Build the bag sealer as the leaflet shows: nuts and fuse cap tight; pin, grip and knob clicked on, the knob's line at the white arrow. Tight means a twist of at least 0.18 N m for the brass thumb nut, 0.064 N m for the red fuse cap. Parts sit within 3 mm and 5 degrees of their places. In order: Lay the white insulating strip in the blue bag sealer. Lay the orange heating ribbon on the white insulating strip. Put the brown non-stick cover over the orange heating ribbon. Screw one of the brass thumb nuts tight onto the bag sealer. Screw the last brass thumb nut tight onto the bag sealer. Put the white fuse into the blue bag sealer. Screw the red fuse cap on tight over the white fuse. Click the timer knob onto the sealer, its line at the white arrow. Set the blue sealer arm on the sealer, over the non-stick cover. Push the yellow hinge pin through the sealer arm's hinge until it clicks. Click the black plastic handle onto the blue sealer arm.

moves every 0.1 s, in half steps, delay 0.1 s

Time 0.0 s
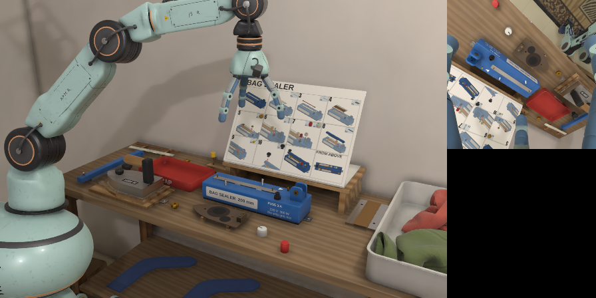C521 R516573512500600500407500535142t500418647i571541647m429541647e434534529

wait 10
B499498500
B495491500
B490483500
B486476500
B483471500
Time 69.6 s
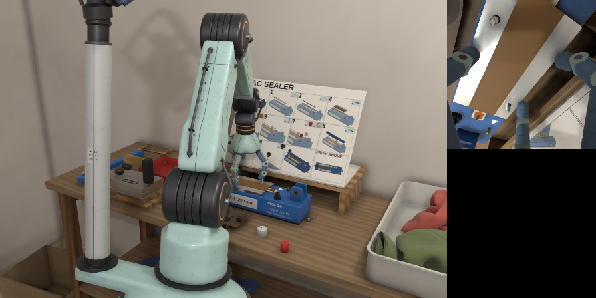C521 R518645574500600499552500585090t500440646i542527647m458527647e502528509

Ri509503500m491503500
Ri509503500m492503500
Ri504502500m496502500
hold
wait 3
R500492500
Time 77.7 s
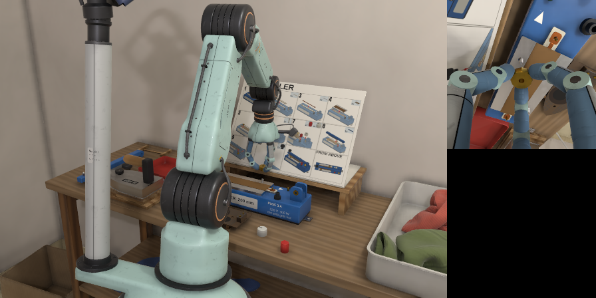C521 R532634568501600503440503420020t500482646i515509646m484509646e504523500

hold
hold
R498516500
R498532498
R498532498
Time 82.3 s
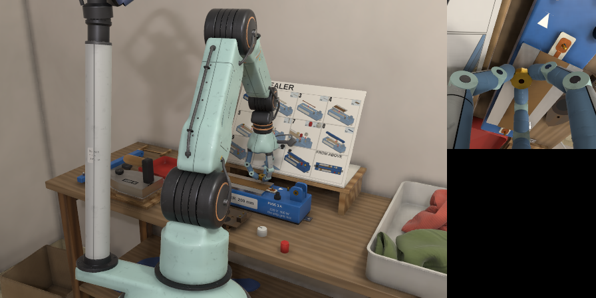C521 R531642569502600502440503420018t500483646i515509646m485508646e505526504

R500506500
R500506500
R500506500
R500506500
R500504500
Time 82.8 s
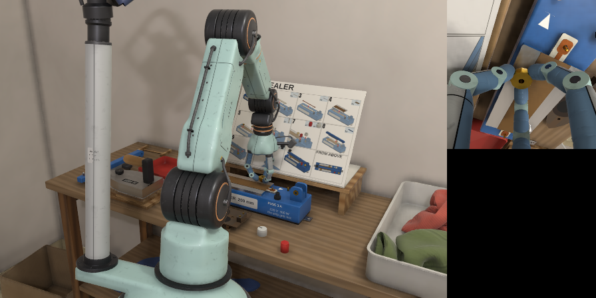C521 R531644569502600503440503420018t500483646i515509646m485508646e505526505

R500504500
R500506500
R500508500
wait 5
R500500500
hold
hold
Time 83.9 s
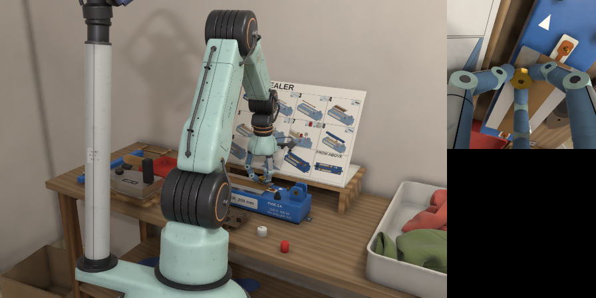C521 R532644569502600503440503420018t500483646i515508646m485508646e506527505

Ri474484482m527484481
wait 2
R500502500500508500500t500519490i479486486m523487485
R500502500500520500500t500516492i481488489m520489488
R500502500502550502500t500514493i483490491m518490490
R500502500502586502500t500513494i484491492m516490491
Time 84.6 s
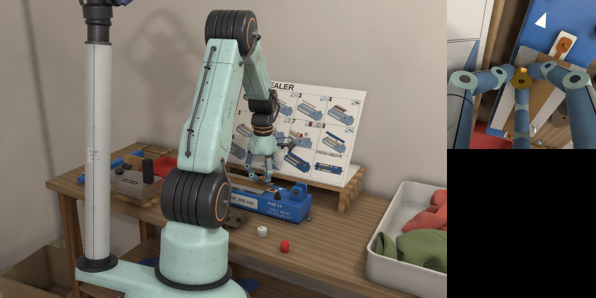C521 R531644569502600503431503428019t500483646i516508646m485509646e506527505

R500502500503606503500i484492491m514490491
R500502500503614503500t500512494i485492492m514490492
R500502498503614503500t500512495i485493493m513490493
R500502498503612503500i486493493
R500502498501614504500m513491493
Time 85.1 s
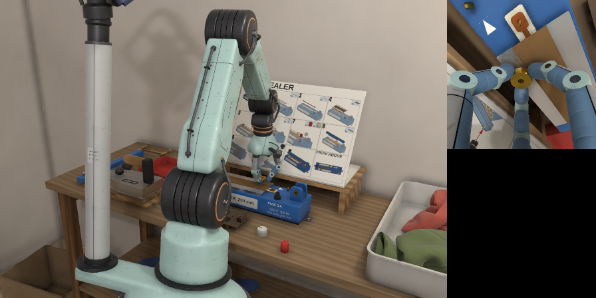C521 R531644569502600503402502518020t500482646i516508646m484509646e506526504

R500502498501614504500t500511495i487493493
R500502498503612503500
R500502498503612503500
R500502498501612504500
R500502498501612504500
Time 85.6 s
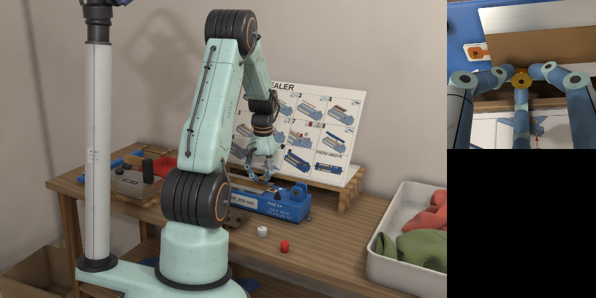C521 R531644569502600503468498595020t500483646i515509646m484509647e506526504

R500502498503614503500
R500502498503612503500
R500502498503612503500
R500502498501612504500
R498500500501612504500
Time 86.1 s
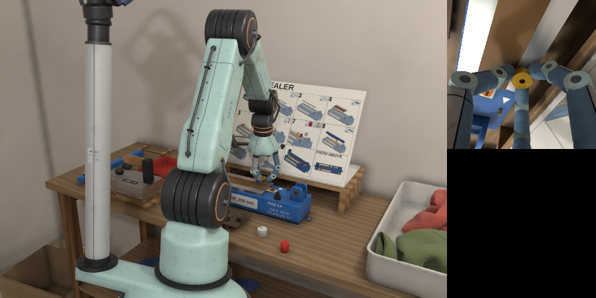C521 R531644568502600503567496574020t500483646i516509646m485510646e506526504

R498500500503612503500
R500502498503612503500
R500502500503612503500
R500500500501610504500
R500500500501612504500i485493493m512489493
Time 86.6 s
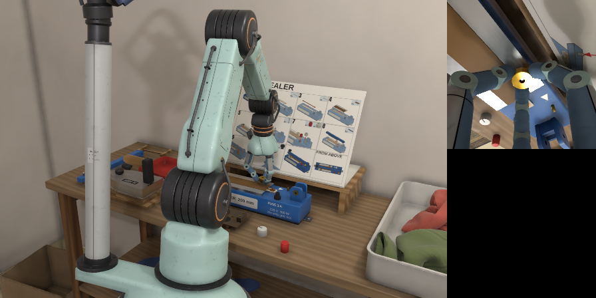C521 R531644569502600503597499477020t500483646i517508646m485510646e506526504

R500502500503612503500
R500500500502610502500
R500500500502612502500
R500502500503612503500
R500500500501594504500
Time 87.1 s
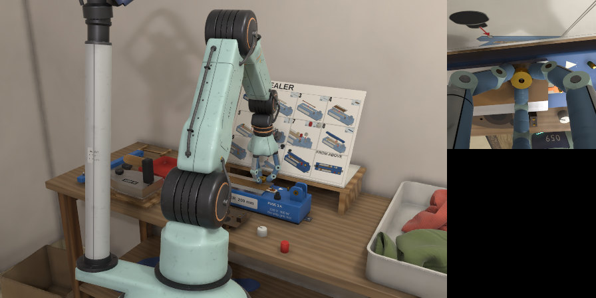C521 R531644569502600503518503402020t500482646i516508646m485509646e506526504

R500500500500570502500
R498500500500542500500
hold
hold
R500500500500498500500t500510496i487494494m511492494
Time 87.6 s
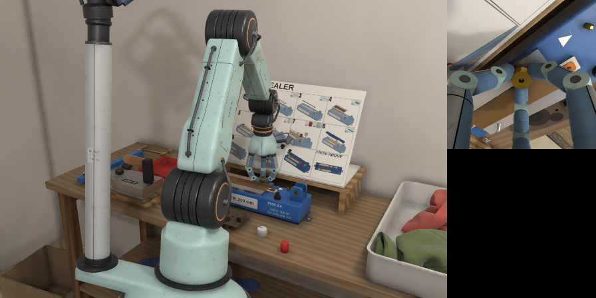C521 R531644569502600503484503401020t500482646i516508646m485508646e506527505

R500500500500494500500t500505498i494497497m505496497
R500502500500486500500t500499500i501500500m499500500
R500502500500472500500t500497500i502501500m498501500
R498500500500438498500t500496500i504502500m497502500
R498500500499404496500t500497500m497502500
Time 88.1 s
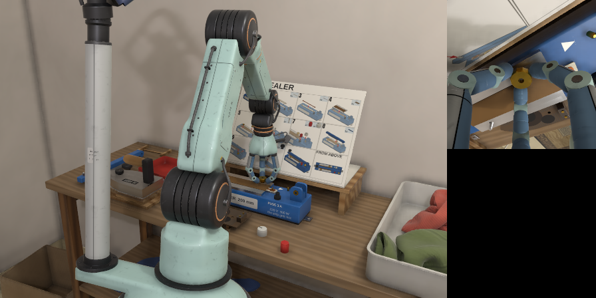C521 R531644569502600503502503400024t500479647i518510647m482509646e506527505

R500500500499392496500
R500500500498390498500m498502500
R500500500498388498500t500499500i501501500
R500500500499388496500
R500498498499386496500
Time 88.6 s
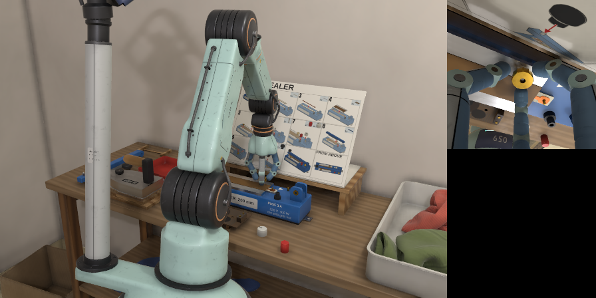C521 R531644569502600503586500450031t500477647i520511646m480511646e506527505

R500498498497388497500
R502500500497390497500
R500502500497388497500
R500500500497388497500
R500500500498388498500
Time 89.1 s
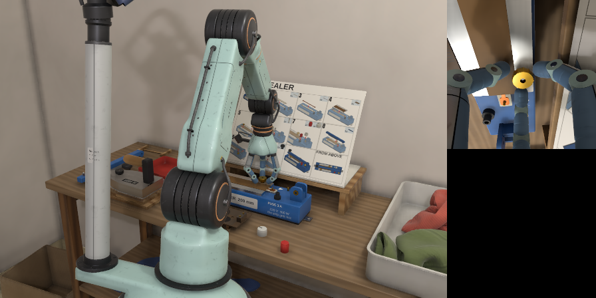C521 R531644568502600503586497551031t500476647i521512646m479512646e505526504

R502500500498388498500
R502500500499388496500
R500498500499390496500
R500498500497388497500
R500500500497388497500
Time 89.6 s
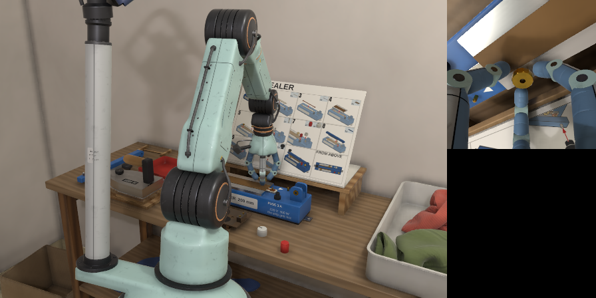C521 R531644568502600503498497600031t500476647i521512646m479512646e505526504

R500500500497388497500
R500500500497388497500
R500500502500386498500
R500500502500388498500
R500500500497388497500
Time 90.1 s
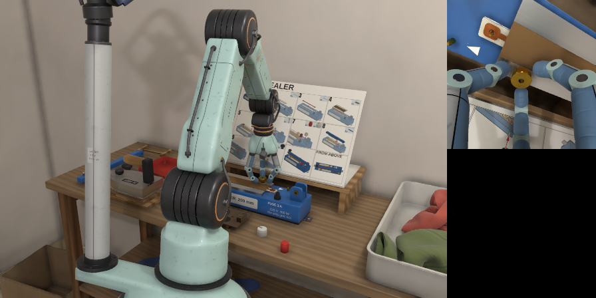C521 R532644569501600503407500538031t500476647i521512646m479512646e506526504

R500500500497388497500
R500500500499388496500
R500498500499388496500
R500498500499392496500
R500500500499408496500
